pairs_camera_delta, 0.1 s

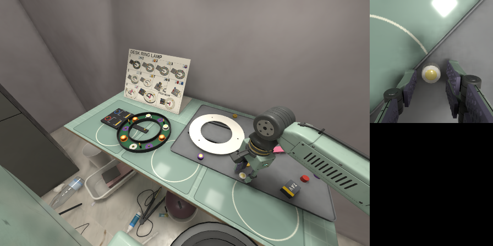R 216 179 510, 0 73 68, -28 -65 71, 38. Base. Head 28 43. Camera 521, 0 -73 -68

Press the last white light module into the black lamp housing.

position x=+0 y=+9 z=+8 rotation rx=+0.2 ry=-0.1 rz=+0.0 grip=-24 | base forward=+0 left=+0 turn_left=+0.0
